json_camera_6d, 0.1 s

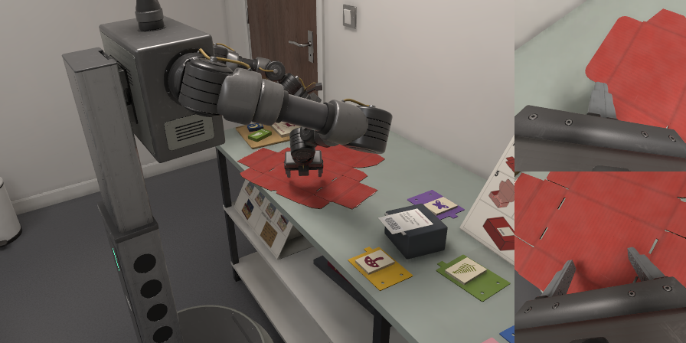R 155 6 1556, 12 42 90, 99 -3 -12, 90. L 267 -184 1835, 71 67 23, -39 64 -66, 0. Base. Camera 809, -8 -87 -48
{"right": {"position": [0.155, 0.006, 1.556], "rotation": [0.025, -0.909, 0.417, 0.993, -0.026, -0.116], "gripper": 0.090}, "left": {"position": [0.267, -0.184, 1.835], "rotation": [0.587, -0.378, -0.716, -0.392, 0.641, -0.660], "gripper": 0.000}, "base": [0.000, 0.000, 0.000]}

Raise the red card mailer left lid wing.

{"right": {"position": [0.156, 0.021, 1.565], "rotation": [0.024, -0.909, 0.415, 0.993, -0.027, -0.117], "gripper": 0.090}, "left": {"position": [0.271, -0.164, 1.851], "rotation": [0.588, -0.377, -0.716, -0.391, 0.641, -0.660], "gripper": 0.000}, "base": [0.000, 0.000, 0.000]}
